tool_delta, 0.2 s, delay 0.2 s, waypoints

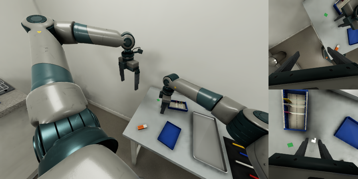R 211 552 437, 0 100 0, -30 0 -96, 45. L -35 359 503, 0 100 0, 68 0 -73, 128. Base. Camera 568, 0 63 77, 100 0 0

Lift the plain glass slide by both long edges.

R500500508 L500500500500500500500 B500501500
